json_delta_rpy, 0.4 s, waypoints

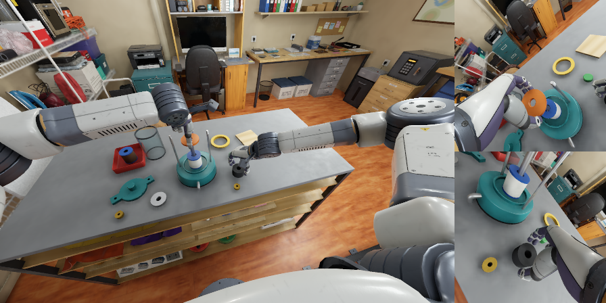R 524 -181 40, 0 0 -100, 88 47 0, 66, tips 15 6 125, 24 87 126, 6 88 126, -10 40 66, -22 39 60. L 585 2 198, 0 0 -100, -100 4 0, 60, tips 15 -8 124, 24 -83 125, 6 -83 125, -10 -43 56, -22 -42 51. Base. Camera 129 -21 567, 68 -18 -71, -26 -97 0

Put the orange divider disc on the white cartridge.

{"right": {"position": {"x": -0.2, "y": 0.9, "z": -8.4}, "rotation": {"roll": 0.0, "pitch": -0.1, "yaw": -0.5}, "grip": 0.70, "thumb": {"thumb_x": 0.0, "thumb_y": 0.5, "thumb_z": 0.1}, "index": {"index_x": 0.0, "index_y": -0.2, "index_z": 0.0}, "middle": {"middle_x": 0.0, "middle_y": -0.2, "middle_z": 0.0}, "ring": {"ring_x": 0.0, "ring_y": 0.0, "ring_z": 0.1}, "little": {"little_x": 1.0, "little_y": -0.1, "little_z": 0.1}}, "left": {"position": {"x": -0.2, "y": -0.3, "z": -59.5}, "rotation": {"roll": -0.4, "pitch": -0.5, "yaw": 0.3}, "grip": 0.47, "thumb": {"thumb_x": 0.8, "thumb_y": -22.0, "thumb_z": -1.9}, "index": {"index_x": -1.1, "index_y": 11.5, "index_z": -0.8}, "middle": {"middle_x": 0.1, "middle_y": 11.4, "middle_z": -2.0}, "ring": {"ring_x": -0.3, "ring_y": 0.6, "ring_z": 0.1}, "little": {"little_x": 0.4, "little_y": 0.0, "little_z": 0.0}}}
